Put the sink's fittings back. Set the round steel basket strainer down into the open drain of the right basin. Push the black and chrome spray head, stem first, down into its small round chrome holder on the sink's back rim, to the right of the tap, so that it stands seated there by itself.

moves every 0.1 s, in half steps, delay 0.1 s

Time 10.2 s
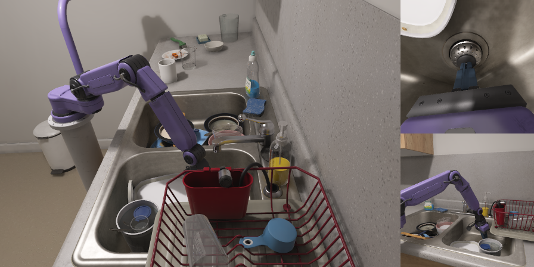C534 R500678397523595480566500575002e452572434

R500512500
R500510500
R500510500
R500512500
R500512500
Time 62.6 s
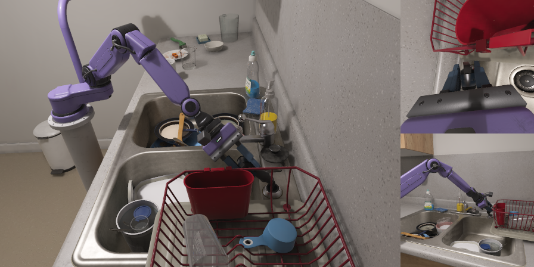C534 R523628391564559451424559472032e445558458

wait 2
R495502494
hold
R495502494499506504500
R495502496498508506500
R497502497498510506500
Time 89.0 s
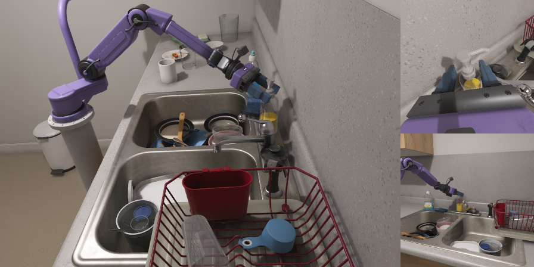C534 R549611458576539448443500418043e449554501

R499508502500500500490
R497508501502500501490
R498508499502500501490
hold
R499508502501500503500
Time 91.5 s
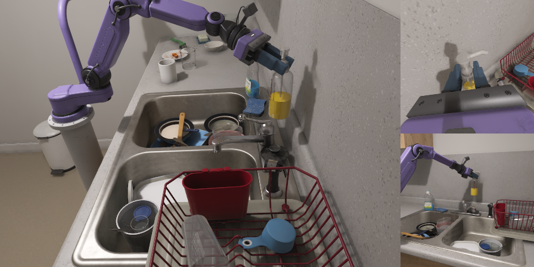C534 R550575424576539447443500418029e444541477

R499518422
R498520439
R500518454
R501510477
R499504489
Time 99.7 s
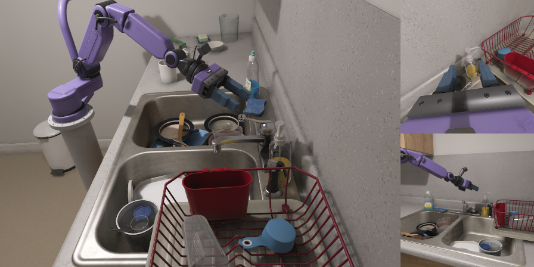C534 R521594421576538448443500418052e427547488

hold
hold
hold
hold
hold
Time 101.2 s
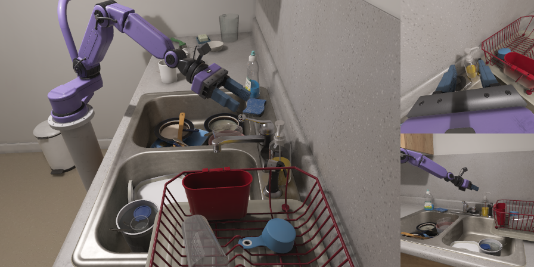C534 R521594421576538448443500418052e427547488

hold
hold
hold
hold
hold
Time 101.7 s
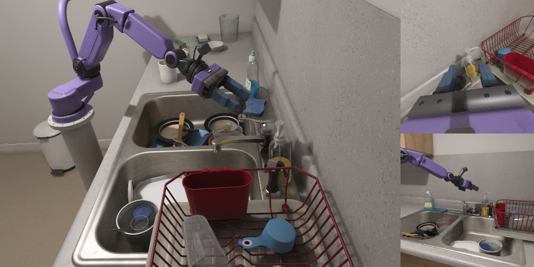C534 R521594421576538448443500418052e427547488

done
